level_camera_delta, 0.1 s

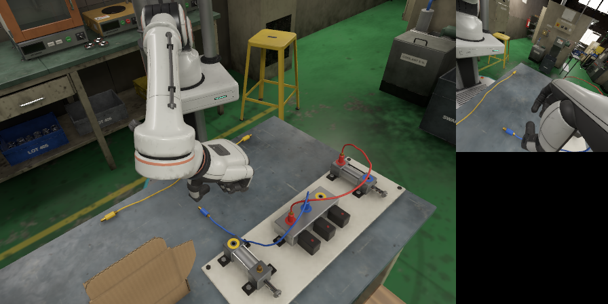R -69 536 496, -16 97 16, 73 1 68, 12, tips 24 43 155, 25 91 157, 9 62 105, -14 57 94, -31 56 84. Base. Camera 1476, -4 65 76, 100 6 0

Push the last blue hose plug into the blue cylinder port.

R499501499500500500499t499499500i500500500m500500499r500500500l500500500 B524489500
